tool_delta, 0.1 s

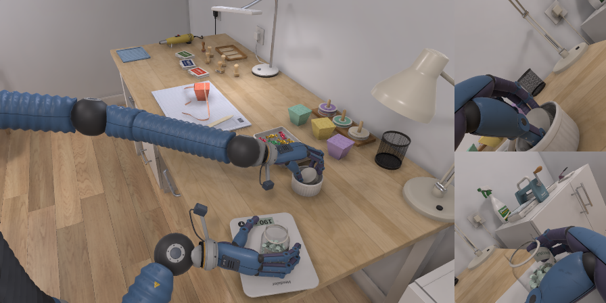R 109 617 499, 70 21 68, 70 0 -72, 106, tips 15 -19 141, 23 102 142, 6 102 142, -11 103 137. L 234 639 728, 51 85 16, -81 53 -25, 56, tips 15 -6 144, 23 -76 143, 6 -78 143, -11 -70 138. Camera 680, 0 60 80, 100 0 0

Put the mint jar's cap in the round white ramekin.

R498503484500500500501t500500500i500500500m500500500r500500500 L500497499500500500501t500501500i500500500m500500500r500499500
